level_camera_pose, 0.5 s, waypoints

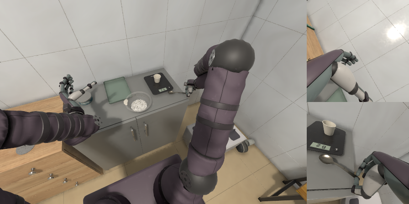R 235 665 623, -14 99 1, 3 0 100, 0, tips 17 30 122, 17 50 123, 7 35 71, -9 34 63, -22 33 56. L -333 390 449, 26 -16 95, 96 2 -26, 114, tips 15 24 137, 21 -109 141, 4 -109 141, -13 -110 136, -28 -111 118. Camera 692, 0 77 63, 100 0 0
R559666406486599501503500600000t500500500i500500500m500500500r500500500l500500500 L417597362526484595596502474114t500500500i500500500m500500500r500500500l500500500

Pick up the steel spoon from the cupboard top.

R555667392487599509555500584000t501503498i500497499m500501499r500501499l500501499 L417598362526484595596502474114
